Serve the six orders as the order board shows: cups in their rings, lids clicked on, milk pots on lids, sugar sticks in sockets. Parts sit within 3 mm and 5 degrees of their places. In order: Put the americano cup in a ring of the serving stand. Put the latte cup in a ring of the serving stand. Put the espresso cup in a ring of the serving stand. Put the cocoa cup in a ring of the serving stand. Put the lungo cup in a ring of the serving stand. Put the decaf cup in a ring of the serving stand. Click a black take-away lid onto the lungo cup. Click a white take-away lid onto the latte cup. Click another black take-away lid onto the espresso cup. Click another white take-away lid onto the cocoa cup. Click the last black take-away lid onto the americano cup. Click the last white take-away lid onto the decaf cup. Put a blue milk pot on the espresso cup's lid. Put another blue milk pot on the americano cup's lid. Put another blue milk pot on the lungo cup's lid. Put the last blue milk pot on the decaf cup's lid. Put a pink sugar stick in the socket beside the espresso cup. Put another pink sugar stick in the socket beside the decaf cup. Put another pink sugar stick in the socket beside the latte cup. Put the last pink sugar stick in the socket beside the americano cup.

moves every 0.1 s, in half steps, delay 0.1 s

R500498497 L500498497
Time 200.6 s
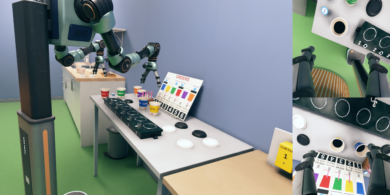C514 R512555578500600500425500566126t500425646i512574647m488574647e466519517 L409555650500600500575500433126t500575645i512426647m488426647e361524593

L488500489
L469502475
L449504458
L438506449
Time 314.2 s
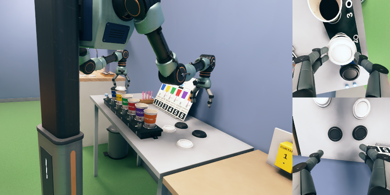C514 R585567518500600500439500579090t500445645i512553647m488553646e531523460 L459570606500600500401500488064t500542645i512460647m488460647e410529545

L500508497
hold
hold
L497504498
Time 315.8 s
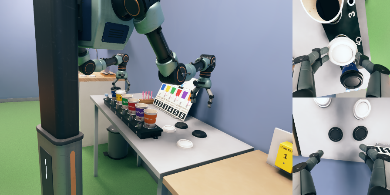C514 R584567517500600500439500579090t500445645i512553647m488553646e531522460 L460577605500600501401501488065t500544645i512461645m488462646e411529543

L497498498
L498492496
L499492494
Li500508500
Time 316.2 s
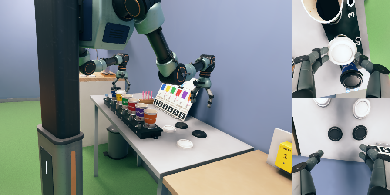C514 R585568518500600500439500579090t500445645i512553647m488553646e531523460 L460576605500600500401500488065t500542645i512460646m488461646e411530543

L499498494
L500500497
hold
L501502498t500494500i500506500m500506500
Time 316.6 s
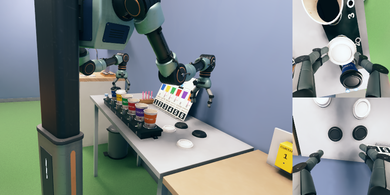C514 R584567517500600500439500579090t500445645i512553647m488553646e531523460 L460576605500600500401500488063t500541645i512461647m488462646e411530543

Lt500498500i500502500m500502500
Lt500501500i500499500m500499500
Lt500502500i500497500m500497500
Lt500503500i500496500m500496500
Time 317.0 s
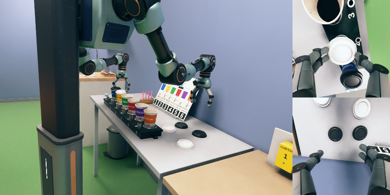C514 R584567517500600500439500579090t500445645i512553647m488553646e531523460 L460576605500600500401500488064t500543645i512461647m488462646e411530543

Lt500504500i500495500m500495500
Lt500504500i500495500m500493500
Lt500504500i500496500m500495500
L497498498t500503500m500497500
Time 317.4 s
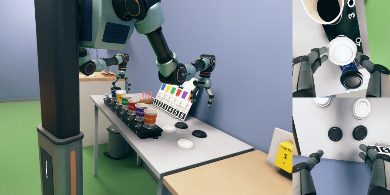C514 R585567518500600500439500579090t500445645i512553647m488553646e531523460 L460576605500600500401500488073t500546645i512457647m488457646e411530543

Lt500501500
Lt500499500
hold
hold
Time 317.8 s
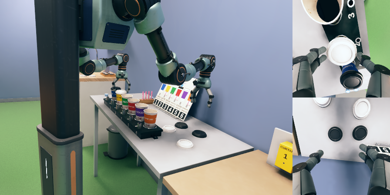C514 R584567517500600500439500579090t500445645i512553647m488553646e531523460 L460576605500600500401500488077t500549645i512454647m488454646e411530543

R502490474t500505500i500495500m500495500 L500480497
R505492454 L500462497
R507534453t500505500m500494500 L500454497
R505586466i500497500 L500458497
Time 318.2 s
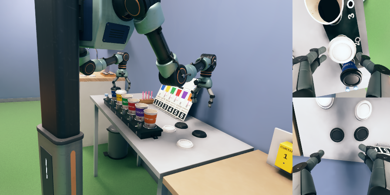C514 R585567513500600500439500579084t500449645i512550647m488550646e531524456 L460573605500600500401500488077t500548645i512454647m488454646e411529544

R503620480 L498472499
R500626490t500498500
R498612496t500503500i500496500m500496500
R497594498t500500501i500499500m500499500
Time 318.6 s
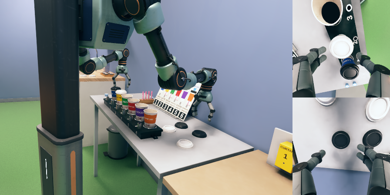C514 R586585509500600500439500579079t500451645i512548647m488547646e530527452 L460567605500600500401500488077t500548645i512454647m488454646e411529545

R497554498t500505500i500496500m500496500
Rt500501500i500501500m500502500
R500498497
Rt500499500i500502500
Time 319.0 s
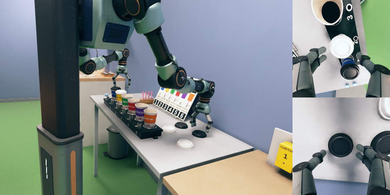C514 R586601508500600500439500579074t500453646i512545647m488545646e530526453 L460567605500600500401500488077t500548645i512454647m488454646e411529545

R500500497t500499500m500501500
R500512497
R501526496
R500530497
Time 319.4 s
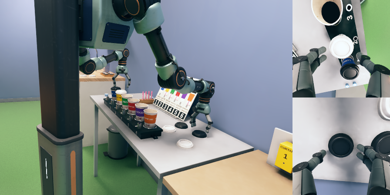C514 R586602508500600500439500579077t500452646i512546647m488547646e530526453 L460567605500600500401500488077t500548645i512454647m488454646e411529545

R498524496
R497514498
hold
hold
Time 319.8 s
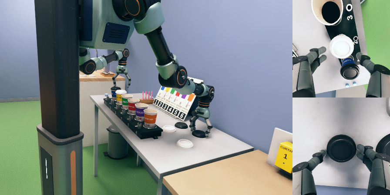C514 R586608508500600500439500579077t500452646i512546647m488547646e531525455 L460567605500600500401500488077t500548645i512454647m488454646e411529545

Rt500504500i500496500m500495500
Rt500512500i500488500m500488500
Rm500488500
Rt500502500i500499500m500499500
